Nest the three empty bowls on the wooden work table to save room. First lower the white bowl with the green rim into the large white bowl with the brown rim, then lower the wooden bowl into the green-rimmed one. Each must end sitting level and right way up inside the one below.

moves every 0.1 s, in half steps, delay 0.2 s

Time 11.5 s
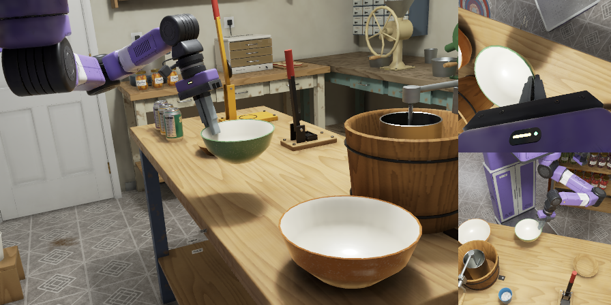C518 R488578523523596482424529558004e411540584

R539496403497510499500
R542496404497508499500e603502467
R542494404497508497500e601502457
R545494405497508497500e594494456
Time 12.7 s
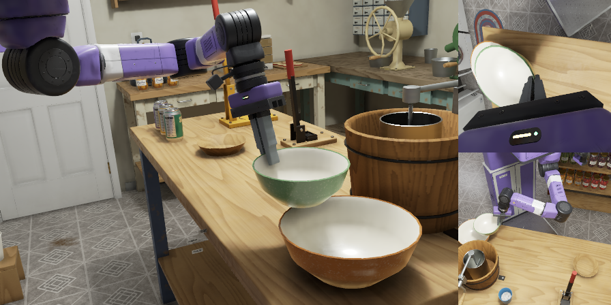C518 R520579462517596478435527571004e476531550

R548494443497504497500
R538494460
R526494474
R512494488
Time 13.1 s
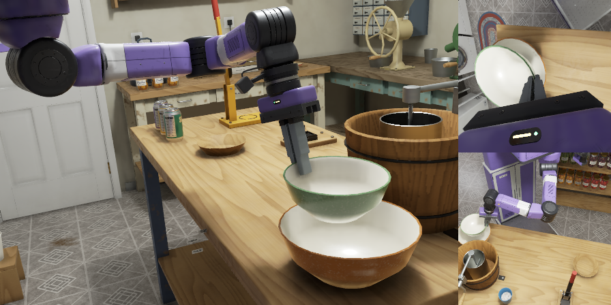C518 R532579448516596477437528573004e485531537

R503494497
hold
hold
R498494501497500497500
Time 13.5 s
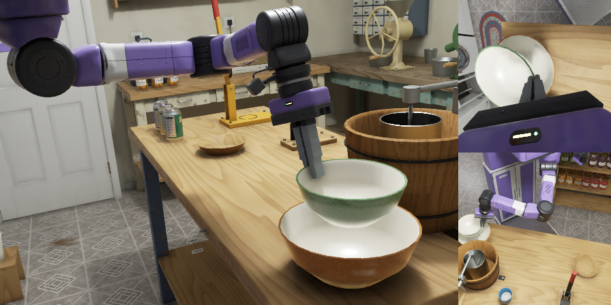C518 R535579445516596477437528573004e486530535

hold
R498502501
R497516499
R498536501
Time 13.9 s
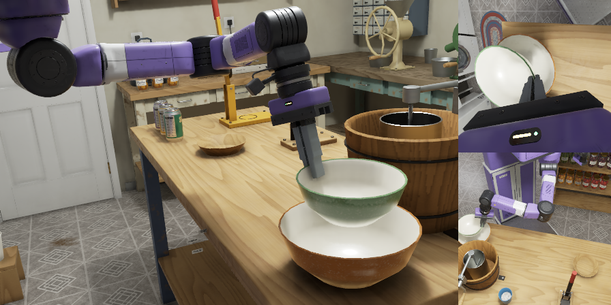C518 R535580445517596476438529573004e486531536

R498556501497500497500
R498566501
R496566500
R498554501
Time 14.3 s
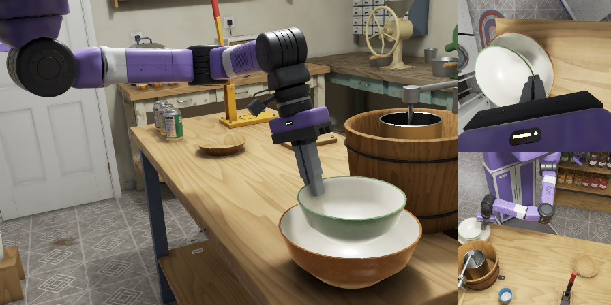C518 R535592445517595476438530572004e484538537

R498538501
R497526499e494524500
R498518501e496518500
R498510501e496516500
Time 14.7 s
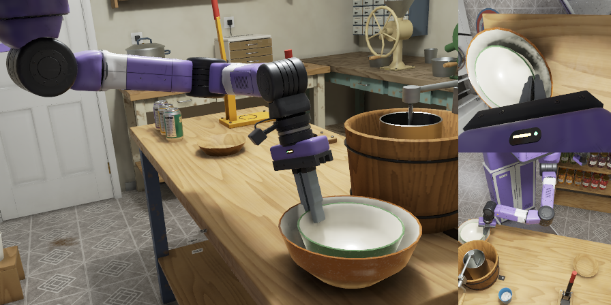C518 R535603445517595476438530572004e483544537

R500502500e496510502
hold
hold
R497500499502500499510
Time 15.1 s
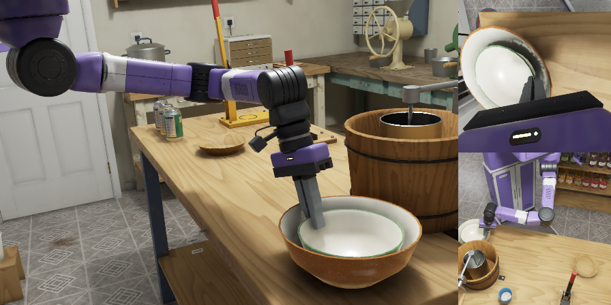C518 R535605445517595475438530572004e482546537

R497500499502500499509
hold
hold
hold
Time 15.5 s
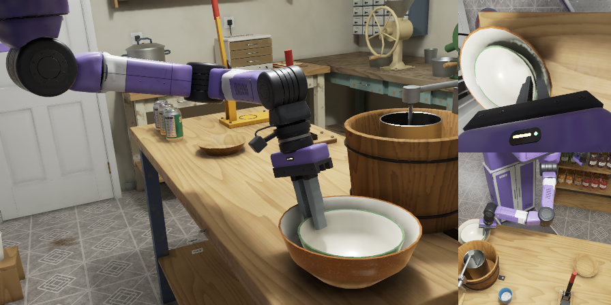C518 R535605445517595475438530572013e482546537

R498496501
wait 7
R493480505
R491462510
R489446515
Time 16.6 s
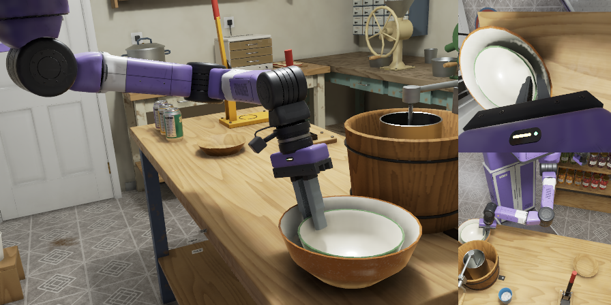C518 R535605446517595476438530572013e482545537

R486436519
R477432538499496498500
R469436561499492498523
R464452578499488498500
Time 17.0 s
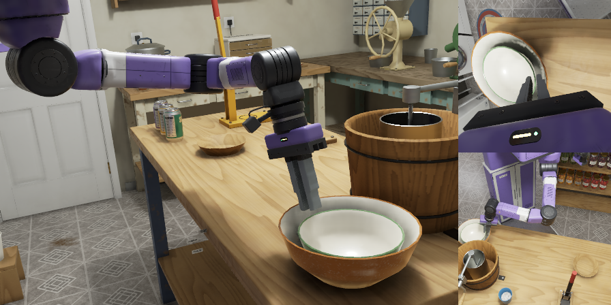C518 R532593450518595476438530572013e480538543

R459474589498486496500e437504577
R458490596498486496500
R458496596499486498500
R460498595499484498500
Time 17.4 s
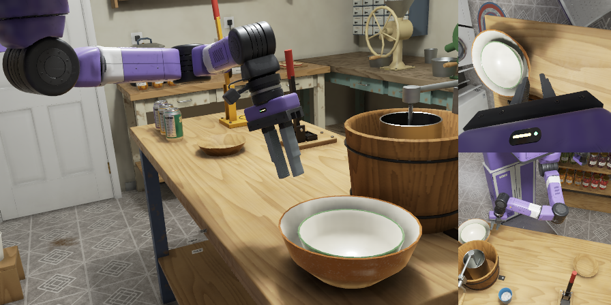C518 R524584468524594476432533566036e466537560

R460498595498484496500
R458498596500484496500
R460500595500482496500
R460500595498482496500e394524543
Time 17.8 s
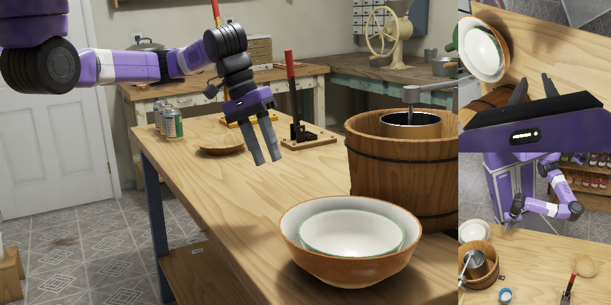C518 R514584489529593478426536556036e445540574

R461502597498482496500e389524536
R461502597500480496500e385518531
R460504595500480496500
R460506595498480496500
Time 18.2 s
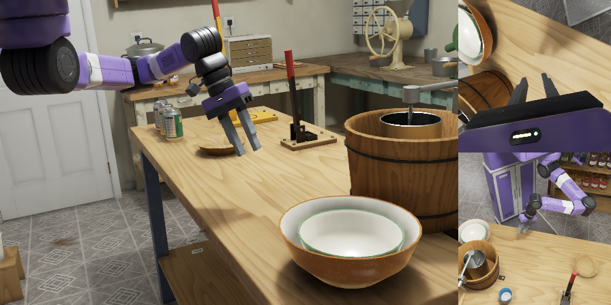C518 R505585511536592482420540545036e419545582

R460506595498480494500
R460508595500480494500
R460508595500480496500
R462508594500480496500
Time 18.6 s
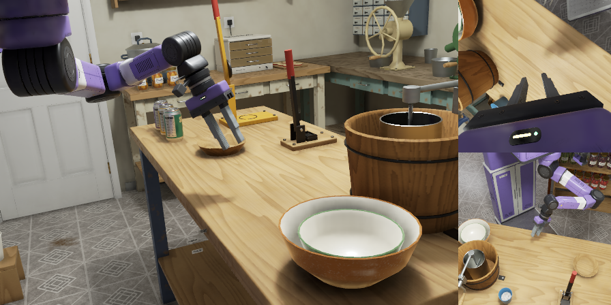C518 R495586533542590487416544531036e393549582

R462508596500482494500e408524474
R461510597498482494500e417528468
R460510595498480496500
R460510595500480496500
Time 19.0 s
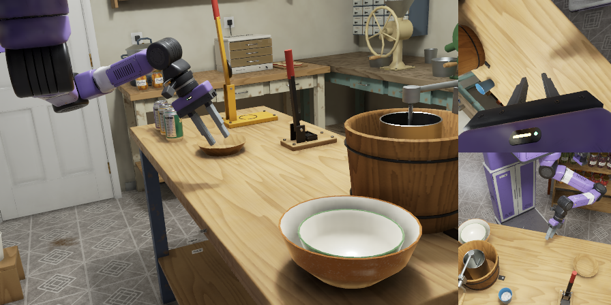C518 R486589554548587493414548519036e372555576

R460512595500482496500
R460512595500482496500
R462512594498482496500
R462512594498484496500
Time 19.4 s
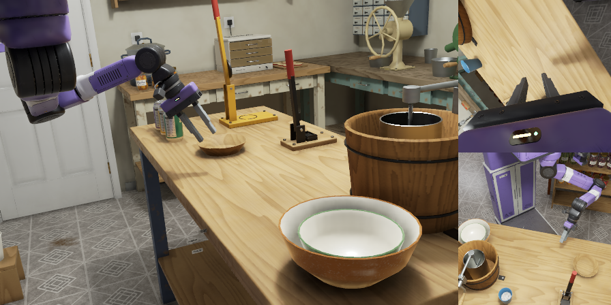C518 R477592576552586499415552506036e359557569

R460512595500484496500
R460514595500486496500e479514481
R463514592500486496500e487512486
R465512582501488497500e492506492
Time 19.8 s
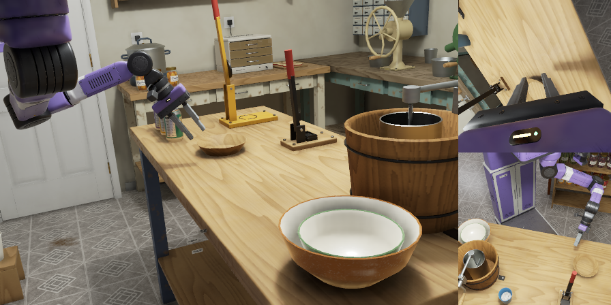C518 R467595597554584504416555494036e353560565

R470510569501490497500
R478506551
R485502532500496500500
R494500516
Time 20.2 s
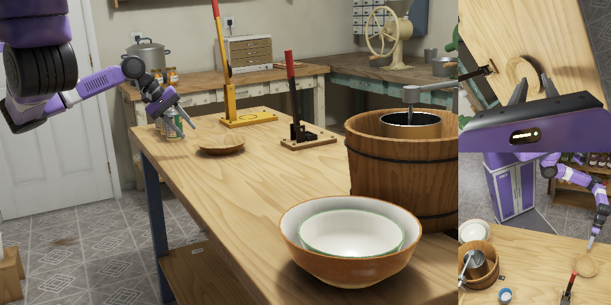C518 R460598615556582508419557488036e352561564

R500498504
hold
hold
hold
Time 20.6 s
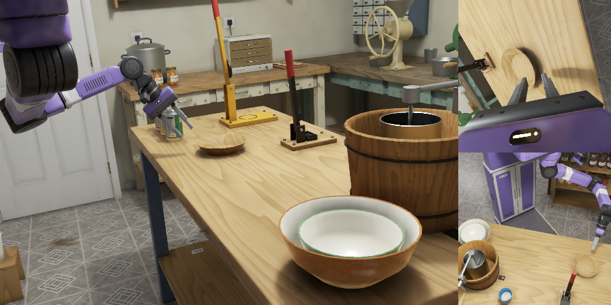C518 R458599618556582509419557487036e352560564

R500498500
R502500499
R512510497
R522524495
R533538495
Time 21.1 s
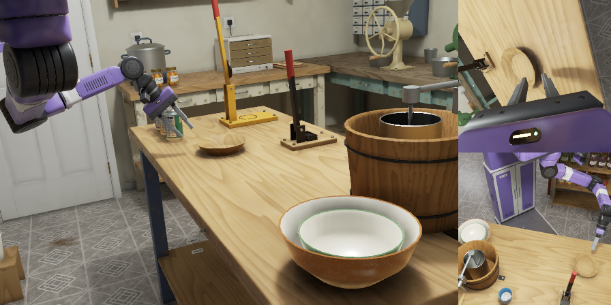C518 R459600618556582509419557487036e353561564

R538546497
R532538498
R520526500
R511512500
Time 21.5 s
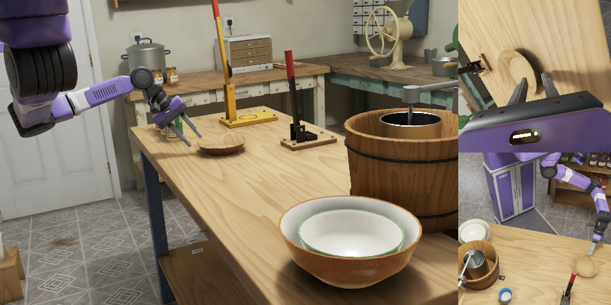C518 R466609618556582509419557486036e358565565

R504504498
hold
hold
hold
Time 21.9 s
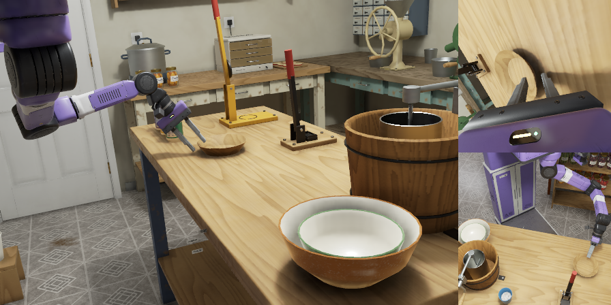C518 R467611618556582509419557487036e359566565

hold
R502496499
hold
R501498497
R501498497
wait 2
R501498497500500500464
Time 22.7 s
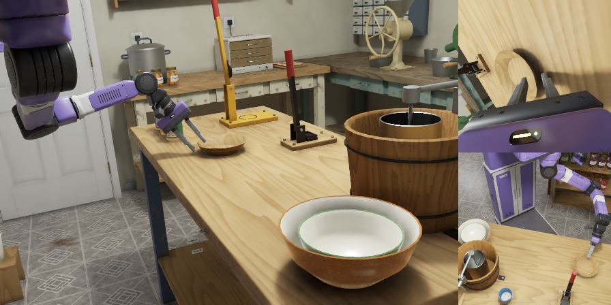C518 R468611618556582509419557487036e359566565

hold
hold
R500496500
hold
hold
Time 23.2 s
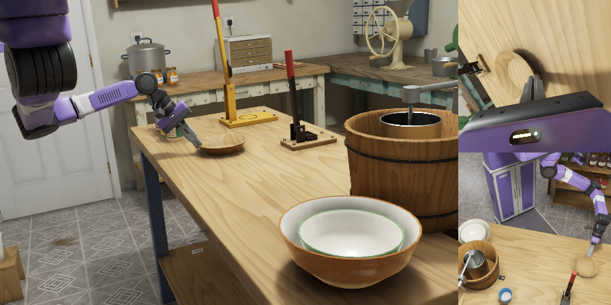C518 R468611618556582509419557487003e359566565

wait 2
R499482498
R501462497
R502434495500502500500
R502416490500508500500
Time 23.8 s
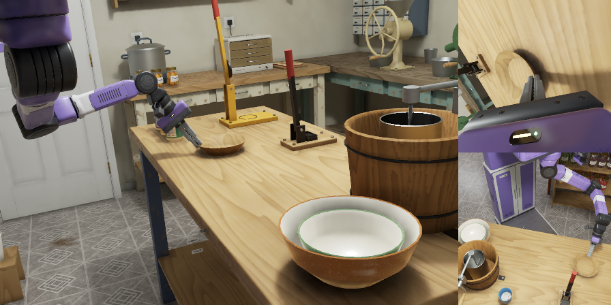C518 R467609618556583509418556486002e359564566

R502408473502512499500e495460515
R505410450502514499500
R509430424500518500500
R510452405498520501500
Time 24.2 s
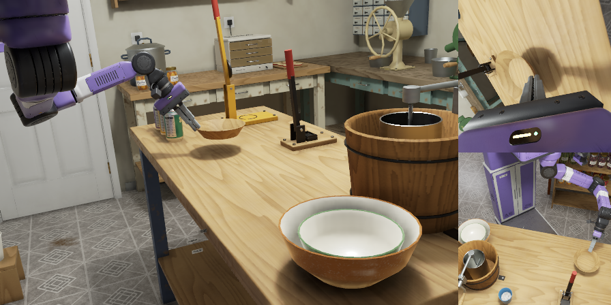C518 R468591614556583506418556492002e357554570

R512474395500520500500
R515488392500522500500
R519496390498524501500
R523498390498524501500
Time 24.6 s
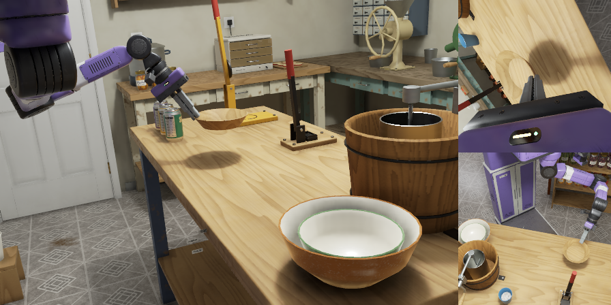C518 R471582593555583498417555505002e356552570

R528498391498526501500e526510511
R532498391498528501500
R534496395498526501500
R534496396500526500500
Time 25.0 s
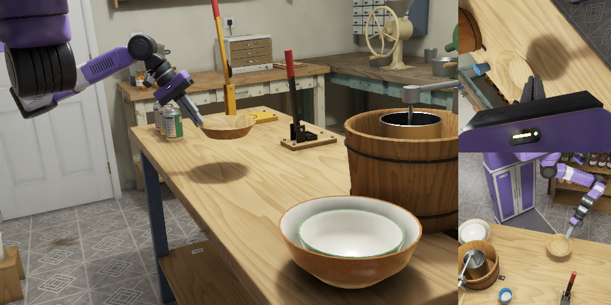C518 R476582569552584487418554521002e362553573

R539496397500526500500
R542496398498528501500
R542498398498528501500
R540498399500526500500
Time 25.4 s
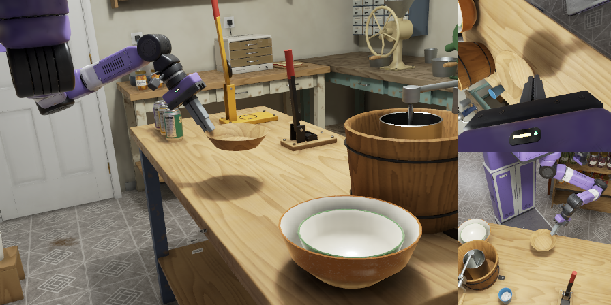C518 R485582546547585477424553537002e376551579

R542496400500526500500
R545496401498526501500
R546496403498524501500e609498502
R546496404500524500500e612498494
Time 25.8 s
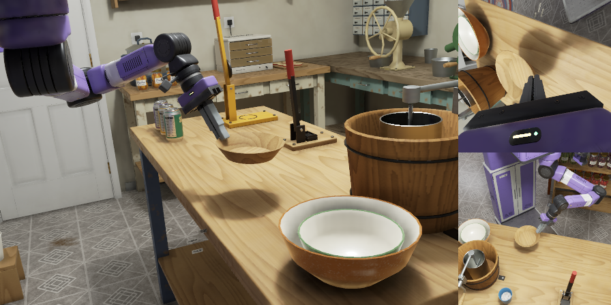C518 R496582521539586466433552554002e398548583

R548496404500524500500
R549496405498524501500
R549496405498522501500
R551496405499520498500
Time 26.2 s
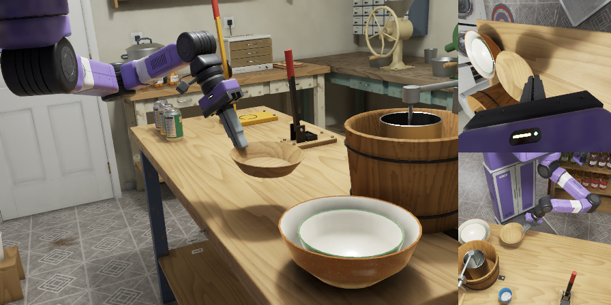C518 R506582502532586461442551564002e425546581

R552496407499520498500
R552496408498520501500
R552496408498518501500
R552496408499516498500
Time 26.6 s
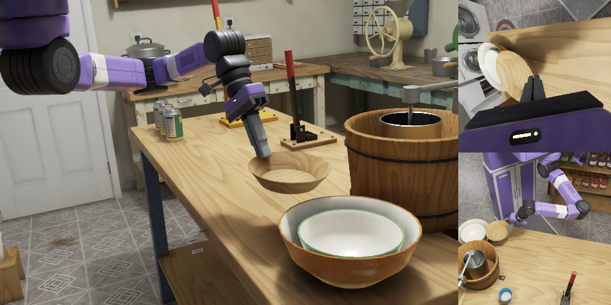C518 R518582482524586456453550573002e449543571

R553496410499516498500
R552496413499514498500e576496429
R546496420499512498500e564500432
R540496431497510499500
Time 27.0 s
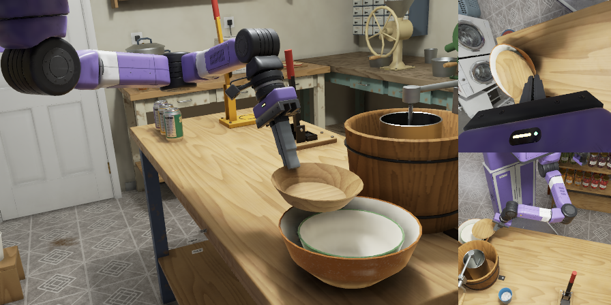C518 R531582461517587453463550578002e469541556

R529496451497506499500
R519496468499504498500
R511496485
hold
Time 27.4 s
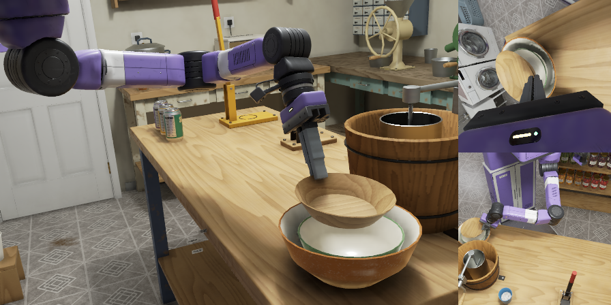C518 R539582448514587452468550581002e478540546

R498496501
hold
hold
hold
hold
